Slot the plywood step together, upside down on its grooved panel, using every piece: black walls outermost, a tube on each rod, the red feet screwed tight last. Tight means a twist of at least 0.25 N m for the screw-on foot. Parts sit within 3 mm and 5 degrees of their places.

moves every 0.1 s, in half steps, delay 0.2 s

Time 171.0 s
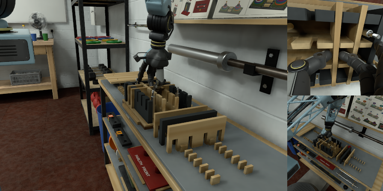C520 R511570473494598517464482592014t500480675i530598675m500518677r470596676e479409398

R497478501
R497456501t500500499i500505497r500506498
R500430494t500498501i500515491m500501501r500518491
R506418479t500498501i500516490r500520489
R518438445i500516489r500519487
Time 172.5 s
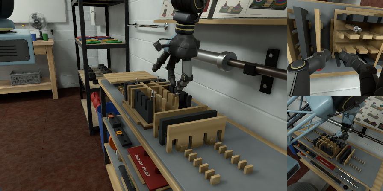C520 R530554426494599515464484592017t500479676i530623658m500519678r470625657e464405364

R540502395i500502498
R535522411e519568443
R527544427
R516554457499500497500
R508548484
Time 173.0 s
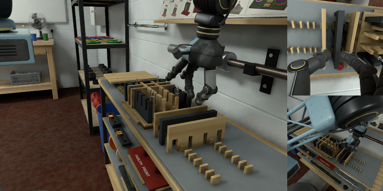C520 R540557400494599514464485592017t500479676i530623659m500519678r470625657e460411351

R500526500
hold
hold
hold
R497498501
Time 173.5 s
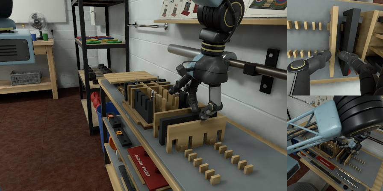C520 R542566396495599514463485592017t500479676i530623659m500519678r470625657e464418348

R498508499
R500524500498502499500
R499536502
R499536504
R497526501
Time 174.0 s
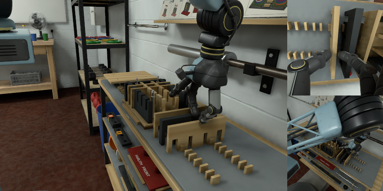C520 R542569396495599513464486592017t500479676i530623659m500519678r470625657e465419348

R497510501
hold
hold
Rt500503500i500502498m500497500
Rt500505500m500495500
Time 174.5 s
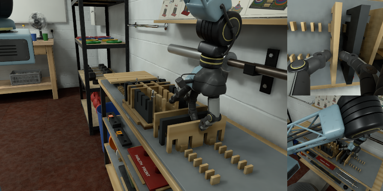C520 R542574396496599513464486592017t500479676i530623659m500519678r470625657e468422349

Rm500495500
Rt500505500m500495500
Rt500501500m500498500
Rt500510495i500501499m500483492r500498502
Rt500521490i500497502m500467482r500494505
Rt500528484i500494505m500458473r500491508
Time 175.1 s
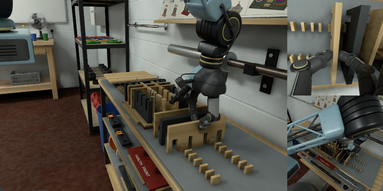C520 R542574396496599513464486592009t500483676i530622660m500515679r470625657e468422349

R497486501t500527485i500492506m500459474r500492507
R497466501t500528485i500494504r500492506
R497438501t500527486i500496503r500492506e493506485
R497412501i500499501r500494504e484494486
R497396501e478484490
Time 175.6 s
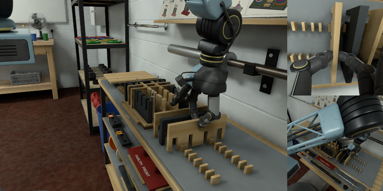C520 R542572396496599513464486592005t500485675i530610669m500513677r470615666e467420349

R497386501e477478494
R493388512r500497502e481478499
R485394531r500495503e486478508
R474422561499500502500e501484522
R464458587e518494532
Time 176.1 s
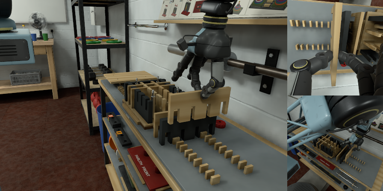C520 R542547396496599513464487592005t500485675i530608670m500513677r470608670e455407350

R456486603e532502540
R454496609498500499500i500499500r500498501e535504543
R453496611e537506543
R453496611498500499500e537508543
R452496608i500495503r500498501
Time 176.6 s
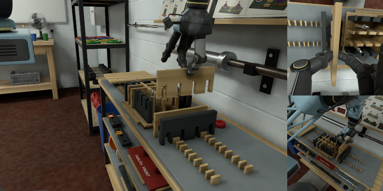C520 R534537417496599512464488593005t500485675i530608670m500513677r470603673e453396361

R452496608i500493504
R452496608500500500500
R454496609498500499500
R458502598i500497501m500459474r500498500
R465514579e543528528
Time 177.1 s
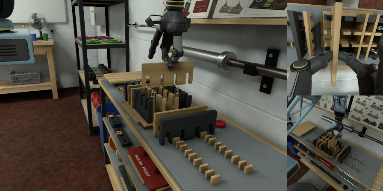C520 R522537445496599510465489593005t500485675i530601674m500513677r470601674e457391378

R478528549i500497501r500498501e547538511
R488540521i500497501r500496502e548544498
R493534506e541542487
R496516501501500498500e530534481
hold
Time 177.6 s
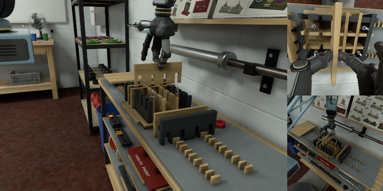C520 R515543462496600509465490593005t500485675i530597675m500513677r470598675e463392390

R496496501
hold
R497498501502500501500
R497502501504500499500
R499508502506500500500
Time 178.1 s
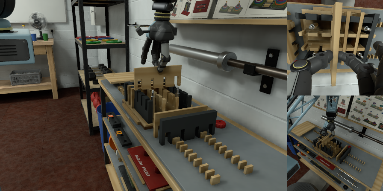C520 R515545462496599509465490593005t500485675i530596676m500513677r470595676e464393390

R497514501
R497524501
R497538503
R497546503
R497544501
